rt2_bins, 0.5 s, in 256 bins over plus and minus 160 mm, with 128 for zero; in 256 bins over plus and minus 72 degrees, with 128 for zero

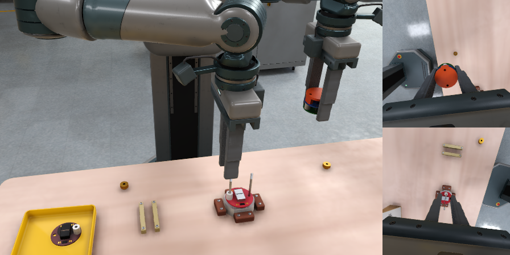R 648 39 108, 0 -1 -100, -100 -9 0, 26. L 501 252 134, -1 0 -100, 99 10 -1, 52. Camera 1161 -69 532, -83 7 -55, 8 100 0

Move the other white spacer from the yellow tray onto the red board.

0 140 44 135 128 128 128 204 128 128 128 128 128 128 171
